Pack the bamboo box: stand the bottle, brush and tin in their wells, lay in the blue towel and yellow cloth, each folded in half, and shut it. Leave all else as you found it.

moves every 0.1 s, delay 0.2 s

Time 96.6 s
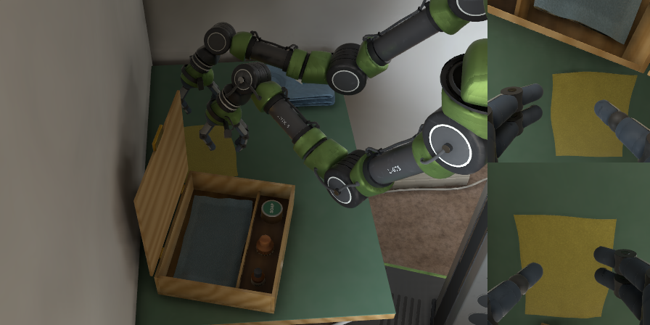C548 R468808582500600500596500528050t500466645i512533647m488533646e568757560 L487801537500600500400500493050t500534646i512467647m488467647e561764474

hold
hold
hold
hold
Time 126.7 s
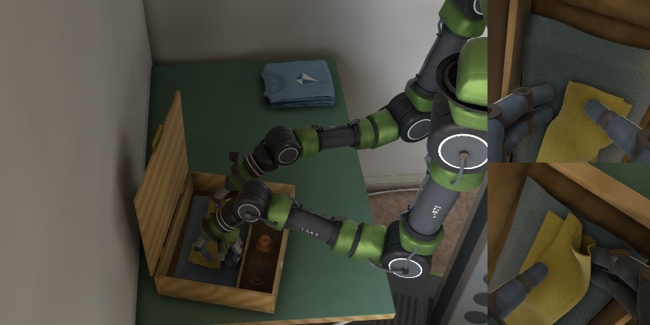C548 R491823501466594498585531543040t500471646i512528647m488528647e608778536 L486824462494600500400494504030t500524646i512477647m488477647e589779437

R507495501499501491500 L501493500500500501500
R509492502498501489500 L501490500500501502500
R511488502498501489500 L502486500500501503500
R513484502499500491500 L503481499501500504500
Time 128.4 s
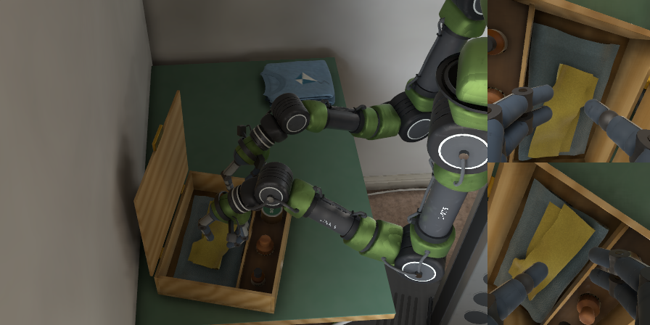C548 R499801502475597495587525544040t500471646i512528647m488528647e608778536 L488801461478597503403478504030t500524646i512477647m488477647e596780435

R494511498499500498500
R488521495499499497500
R483530493499498495500
R480535491499498494500
R479537491498498494500
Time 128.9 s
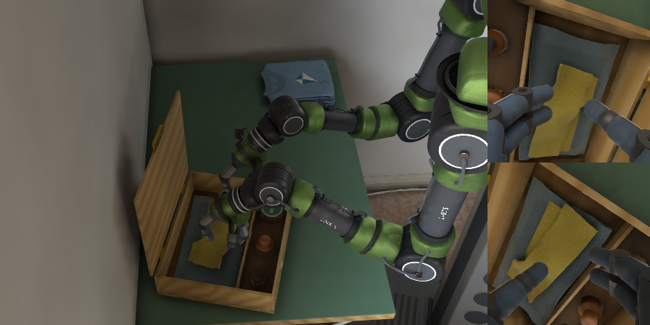C548 R496807500478597494587522544040t500471646i512528647m488528647e604777535 L488801461478597503403478504030t500524646i512477647m488477647e596780435

R483533493499498495500
R489528496
R494522498
R498519500
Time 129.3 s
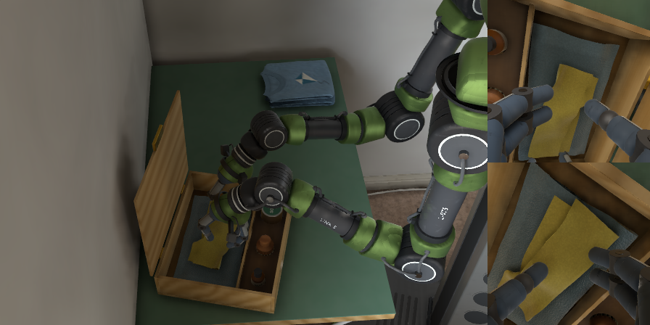C548 R490818498484598492587517546040t500471646i512528647m488528647e597775533 L488801461478597503403478504030t500524646i512477647m488477647e596780435

R498514500499500500500
R496510501
R494506501
R492502501
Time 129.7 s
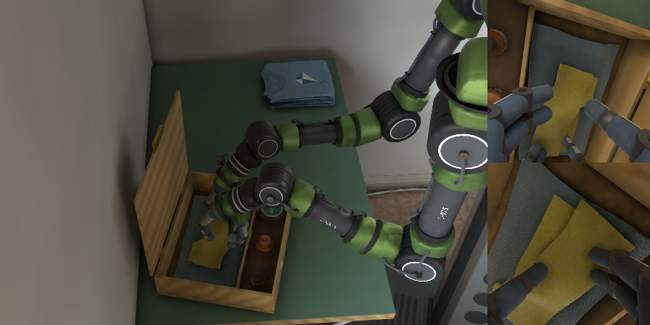C548 R489824498485599492587517546040t500471646i512528647m488528647e596774533 L488801461478597503403478504030t500524646i512477647m488477647e596780435

R492500501
R491500502
R492498502
R492495501
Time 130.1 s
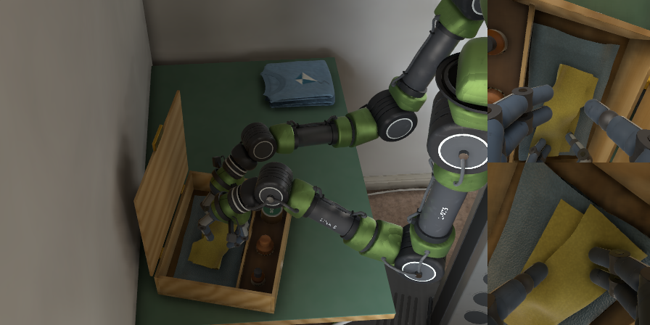C548 R486825498485598492587517546040t500471646i512528647m488528647e593773533 L488801461478597503403478504030t500524646i512477647m488477647e596780435

R495491501
R498486501
R502479502
R507470503
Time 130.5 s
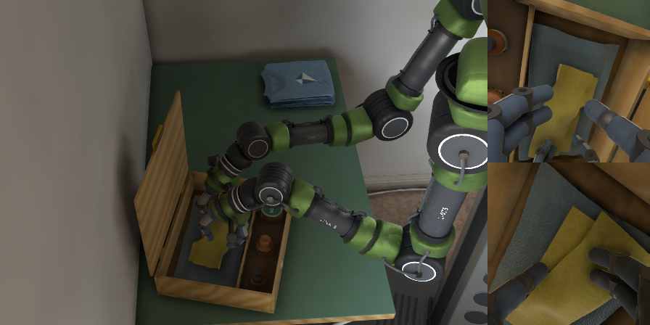C548 R483824498485599492587517546040t500471646i512528647m488528647e591772532 L488801461478597503403478504030t500524646i512477647m488477647e596780435

R511467503
R512468503
R510476502
R506486502
